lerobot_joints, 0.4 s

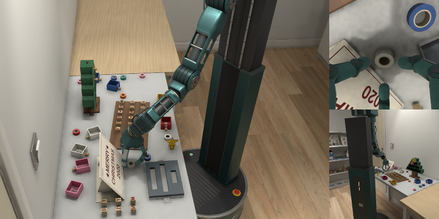R joints -10 28 52 -36 -81 -67, 555 27 37, 19 9 -98, 4 99 10, 50, tips 0 -34 152, 29 17 152, -28 16 153. Torso joints 782. Base. Camera 1169 900 1228, -51 -56 -64, -76 65 4
{"j1.pos": -9.8, "j2.pos": 27.9, "j3.pos": 51.9, "j4.pos": -36.0, "j5.pos": -80.7, "j6.pos": -67.3, "grip.pos": 34, "thumb_x.pos": 0.0, "thumb_y.pos": -33.6, "thumb_z.pos": 152.4, "index_x.pos": 28.7, "index_y.pos": 16.6, "index_z.pos": 152.4, "middle_x.pos": -28.4, "middle_y.pos": 16.4, "middle_z.pos": 152.7, "t1.pos": 782.0, "forward.pos": 0.0, "left.pos": 0.0, "turn_left.pos": 0.0}

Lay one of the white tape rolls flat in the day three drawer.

{"j1.pos": -10.0, "j2.pos": 30.9, "j3.pos": 42.0, "j4.pos": -36.8, "j5.pos": -75.2, "j6.pos": -63.0, "grip.pos": 25, "thumb_x.pos": 0.0, "thumb_y.pos": -26.8, "thumb_z.pos": 151.4, "index_x.pos": 21.1, "index_y.pos": 12.6, "index_z.pos": 150.4, "middle_x.pos": -20.3, "middle_y.pos": 12.2, "middle_z.pos": 150.7, "t1.pos": 782.1, "forward.pos": 0.1, "left.pos": 0.0, "turn_left.pos": 0.0}
